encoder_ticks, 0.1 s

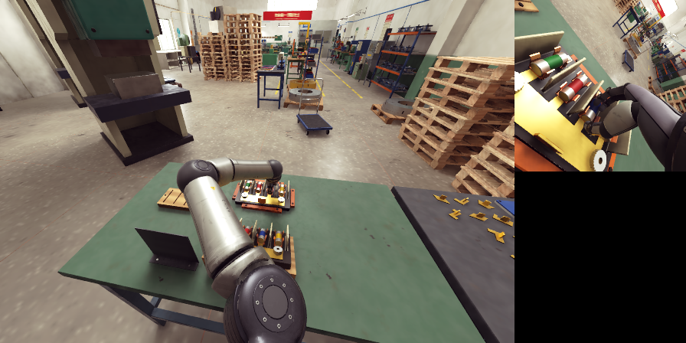R joints 107 41 -78 95 111 -44 -62, 107 -666 904, 0 4 -100, 0 -100 -4, 30, tips 13 17 104, 20 59 104, 5 60 104, -8 33 55. Torso joints 770. Base. Head -80 38. Camera 64 -80 1456, 14 -78 -61, -98 -17 0
3270,2514,1157,3134,3310,1543,1347,30,13,17,104,20,59,104,5,60,104,-8,33,55,770,0,0,2048,1138,2480

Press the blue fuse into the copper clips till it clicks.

3274,2520,1154,3125,3270,1532,1377,34,13,17,105,20,62,107,6,64,107,-8,33,56,769,0,0,2048,1138,2480
